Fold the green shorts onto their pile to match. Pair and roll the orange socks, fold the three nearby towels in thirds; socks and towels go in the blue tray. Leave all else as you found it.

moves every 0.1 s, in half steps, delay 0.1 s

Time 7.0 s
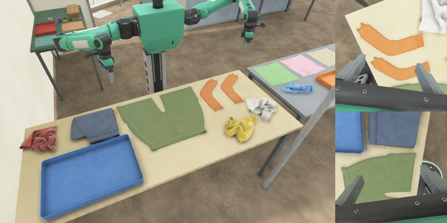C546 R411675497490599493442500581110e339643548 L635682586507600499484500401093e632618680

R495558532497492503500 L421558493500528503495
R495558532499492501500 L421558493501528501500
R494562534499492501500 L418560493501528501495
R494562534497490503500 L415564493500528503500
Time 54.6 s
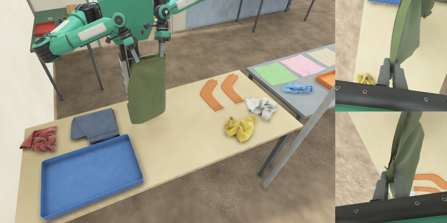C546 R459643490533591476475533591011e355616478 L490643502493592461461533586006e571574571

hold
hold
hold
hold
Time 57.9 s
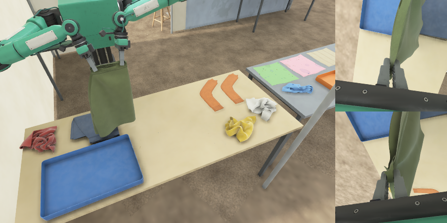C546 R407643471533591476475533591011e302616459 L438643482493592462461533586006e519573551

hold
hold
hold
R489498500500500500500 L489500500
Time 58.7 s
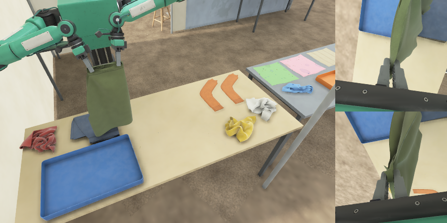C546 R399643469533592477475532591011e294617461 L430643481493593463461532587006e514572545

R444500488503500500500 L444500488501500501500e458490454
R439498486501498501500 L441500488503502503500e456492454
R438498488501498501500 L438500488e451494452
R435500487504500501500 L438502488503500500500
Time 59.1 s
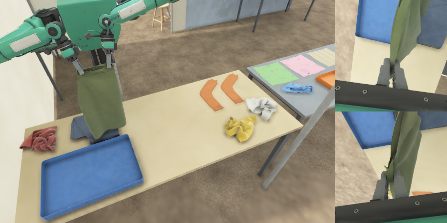C546 R386644466533592479474530592011e280618467 L417644477492593464462530587006e504570535

R435500485 L437502486503500500500
R435502485503500503500 L437502486
R438500488 L438500488501500501500
R441500488501498501500 L442500489503500503500e451502464
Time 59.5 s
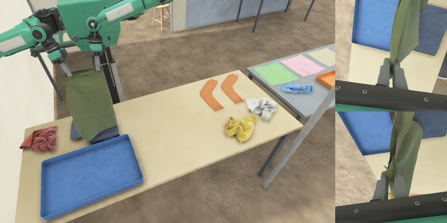C546 R372645462532593481474528593011e265618475 L403645474492594467462528588006e492570525

R445500489 L445500489e453502468
R451498489501500501500 L451500489501502501500e455504471
R455498491503500503500 L456500492e461506474
R465498492 L465500492501500501500e465506478
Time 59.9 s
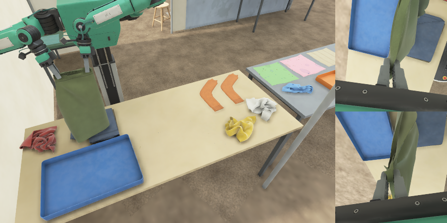C546 R362645460532593483473526593011e255618483 L393645471491594468462526589006e482570519

R473498495 L473500495
R484498498500500500500 L486498500
hold
hold
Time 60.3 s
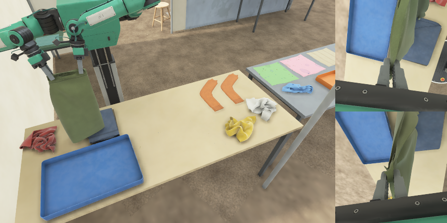C546 R357645459531594484473525593011e252618487 L387645470490595469462525589006e478570517

hold
hold
hold
L501500504
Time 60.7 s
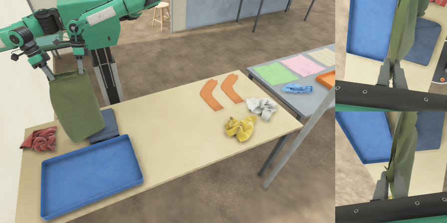C546 R357645459531594484473525593011e252618487 L388645470490595469462525589006e478570517

hold
L504498504
hold
hold
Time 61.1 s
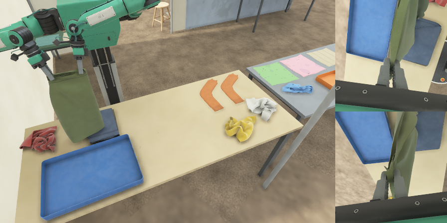C546 R357645459531594484473525593011e252618486 L388646470490594469462525589006e479571517

hold
hold
hold
hold
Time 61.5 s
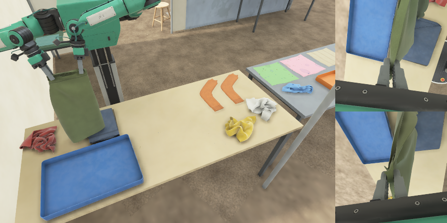C546 R357645459531594484473525593011e252618486 L388646470490594469462525589006e479571517

hold
hold
hold
hold
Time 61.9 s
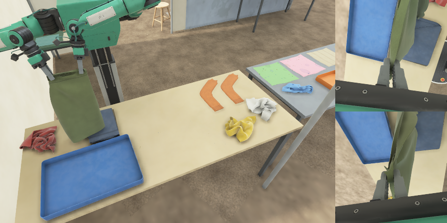C546 R357645459531594484473525593011e252618486 L388646470490594469462525589006e479571517

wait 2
R500506506501500501500 L503508506
R501516507 L504518507503502500500
R503530509504500501500 L503530509504502501500
R501538510506498503500 L504538510506500503500
R503538511506498503500 L505538511506500503500
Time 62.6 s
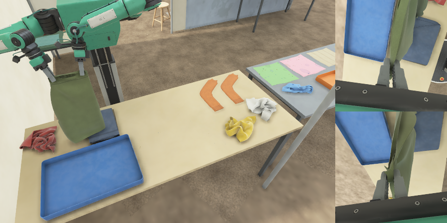C546 R357651459531594486472522593011e252620487 L388651471489595471462523590006e479575516

R504534513 L505534514504502501500
R507528519504500501500 L508530520504502501500e506514497
R508524526506498503500e506506494 L511528526504502501500
R512524530506498503500e509506492 L515524530504500501500
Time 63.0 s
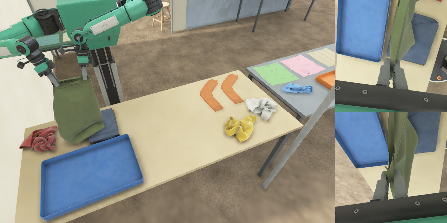C546 R358658462530595490471519594011e253622486 L389659474487596475463519591006e481578515

R516524534e513508490 L519524534507500502500
R519524537504498501500e516510488 L522524540507502502500
R520522539506498503500 L522522540506502503500
R519520540506500503500 L522520540504500501500
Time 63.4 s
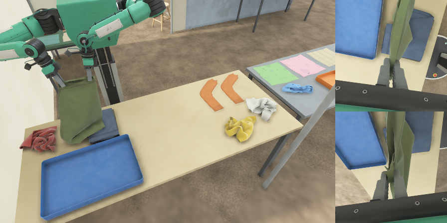C546 R362665470528596495469514594011e255624484 L393665481485597479464514592006e486581516

R519516540504500501500 L520518539506500500500
R518514536503498503500 L518514536
R514512529503498503500 L515510530504502501500
R511508523 L512508524
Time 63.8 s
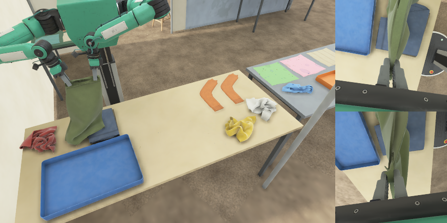C546 R366668476526596498468511594011e259626481 L397669488485597482464511593006e490583518

R507502516 L510504519
R504500510 L505500511
R501498504500500500500
hold
